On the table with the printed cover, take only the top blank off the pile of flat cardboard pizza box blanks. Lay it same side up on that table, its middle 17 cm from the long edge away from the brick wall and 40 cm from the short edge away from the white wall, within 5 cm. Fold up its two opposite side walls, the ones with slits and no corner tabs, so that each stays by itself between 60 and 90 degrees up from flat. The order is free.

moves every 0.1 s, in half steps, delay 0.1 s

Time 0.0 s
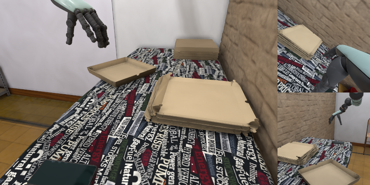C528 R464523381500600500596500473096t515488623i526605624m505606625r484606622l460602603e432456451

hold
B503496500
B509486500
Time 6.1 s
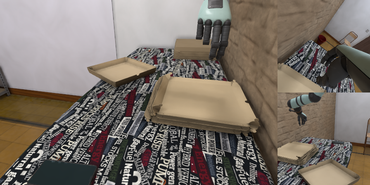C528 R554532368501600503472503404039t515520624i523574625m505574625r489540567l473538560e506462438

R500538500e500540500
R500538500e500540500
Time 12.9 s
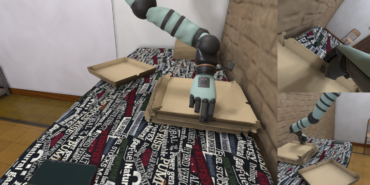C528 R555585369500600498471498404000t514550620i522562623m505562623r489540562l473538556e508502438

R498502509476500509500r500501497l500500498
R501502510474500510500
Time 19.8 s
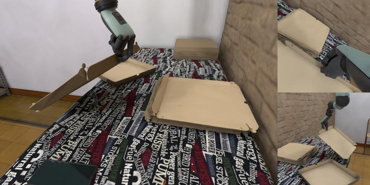C528 R483537389470594513587533463000t514548623i522559623m505559622r488543556l472540551e456468460

R462516511501478502500
R488506503
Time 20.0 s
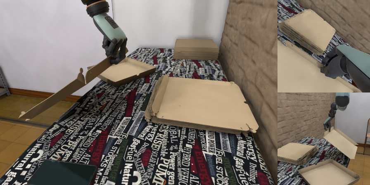C528 R476540391468594509591533475000t514548623i522559623m505559622r488543556l472540551e455468459

hold
hold
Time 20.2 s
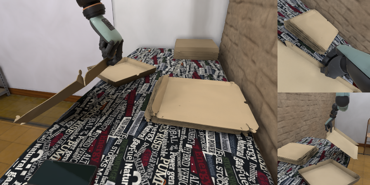C528 R475541392468594508592533478000t514548623i522559623m505559622r488543556l472540551e455468459

hold
R500506500
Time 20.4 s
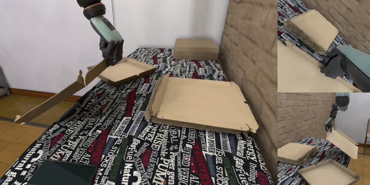C528 R475541392467594508592533478000t514548623i522559623m505559622r488543556l472540551e455468459

R500518500e500516500
R500530500e499534498
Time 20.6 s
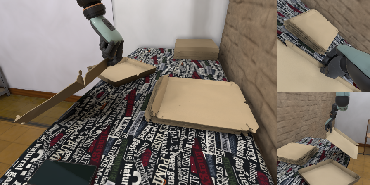C528 R475541392467594508592534478000t514548623i522559623m505559622r488543556l472540551e455468459

R500540500t506530482i499483492m500486493e500542500
R500550500e501542504
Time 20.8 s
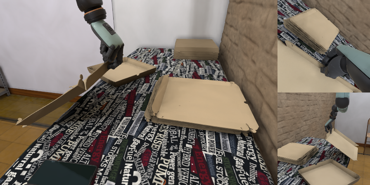C528 R475545392467594508592534478000t514548623i522559623m505559622r488543556l472540551e455471459

R500552500e501542504
R500544500e501540502
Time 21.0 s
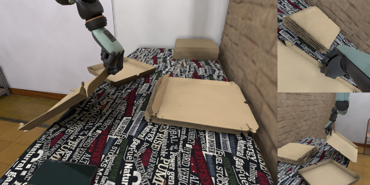C528 R475551392467594508592534478000t514547623i522558623m505559622r488543556l472540551e456476460

R500538500e501540502
R500538500e500540500
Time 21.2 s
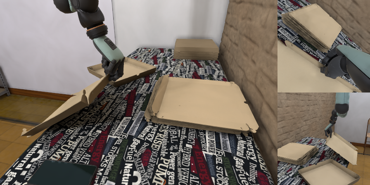C528 R475556392467594508592534478000t514547623i522558623m505559622r488543556l472540551e456481460

R500538500e500540500
R500540500e500540500
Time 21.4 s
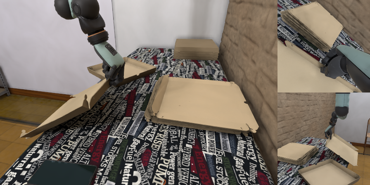C528 R475560392467594508592534478000t514547623i522558623m505559622r488543556l472540551e456485460

R500540500e500540500
R501540502e500540500
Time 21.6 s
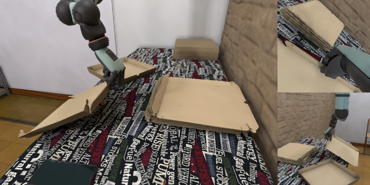C528 R475565392467594508592534478000t514548623i522558623m505559622r488543556l472540551e456490460

R500538500e500540500
R500534500e499540498
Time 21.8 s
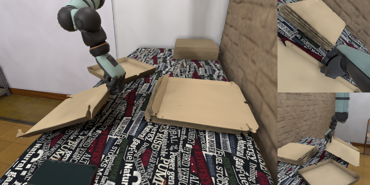C528 R475569392467594508592534478000t514548623i522558623m505559622r488543556l472540551e456494460

R500524500e498538494
R500512500e499522496
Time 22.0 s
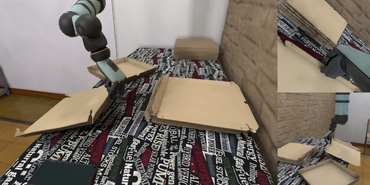C528 R475573392467594508592534478000t514548623i522558623m505559622r488543556l472540551e456499460

hold
hold
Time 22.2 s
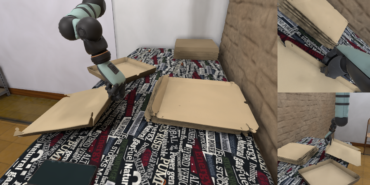C528 R475575392467594508592534478000t514548623i522558623m505559622r488543556l472540551e455502459

hold
hold
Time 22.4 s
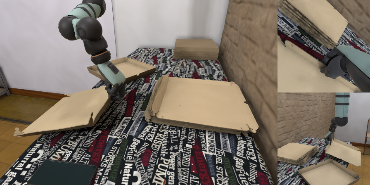C528 R475575392467594508592534478000t514548623i522558623m505559622r488543556l472540551e455501459

R521512494496500487500
R545526489494500473500
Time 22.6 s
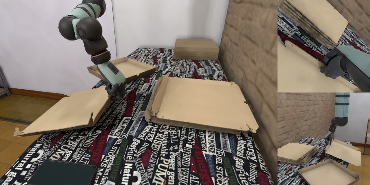C528 R475575391469595507592532478000t514548623i522558623m505559622r488543556l472540551e455501459

R557536488493500469500
R561540482491500469500
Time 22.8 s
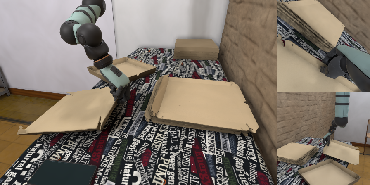C528 R482579390480598505595521477000t514548622i522559623m505559623r488543556l472540551e455501459

R558544485491500469500
R550542487491500469500
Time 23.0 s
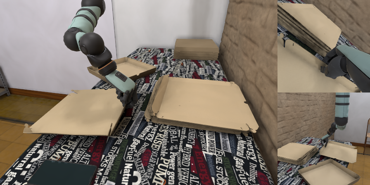C528 R489583388491600503597509477000t514548622i522559623m505559623r488543556l472540551e455501458

R533538492491500469500
R517530495490500467500t506528483m500484491
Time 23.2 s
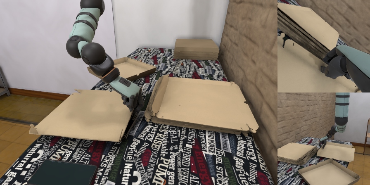C528 R494588387502600500597498477000t514549622i522559624m505560623r488543556l472540551e455501455

R502518499492500465500
R494506502492500465500
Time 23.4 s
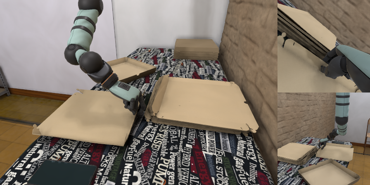C528 R496591387515599497596485477000t514549622i522560624m505561624r488543556l472540551e454501451

R494502502492500471500t506526485i499481491
R496502501493500477500
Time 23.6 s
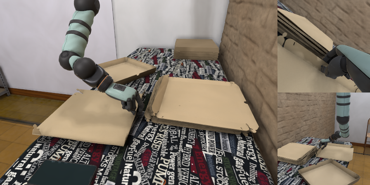C528 R495591387527596494594472478000t514550622i522560624m505561624r488543556l472540551e452500446

R497502503496500480500
R497502503497500482500
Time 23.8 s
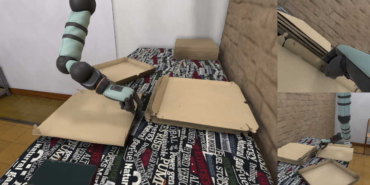C528 R495591387535593491591464479000t514549622i522560624m505561624r488543556l472540551e449499441

R499500502499500488500
hold
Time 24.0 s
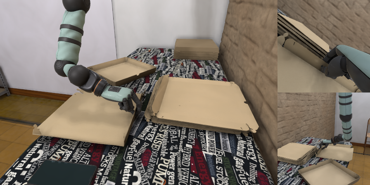C528 R495591387540591490589459479000t514549622i522560624m505561624r488543556l472540551e445497435

R501498502
Rm500482490
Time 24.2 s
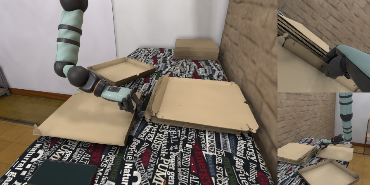C528 R495591387541591491588458479000t514549622i522560624m505561624r488543556l472540551e444496432

Rt505523488i499483493m500484492
R502500499501500504500t502510496i500493498m500493497
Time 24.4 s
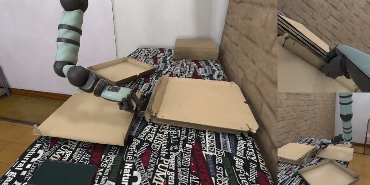C528 R495591387541591491588458479000t514549622i522560624m505561624r488543556l472540551e444496432

R504500499503500510500t500500499i500501500m500501500
R507498502504500513500t500499500
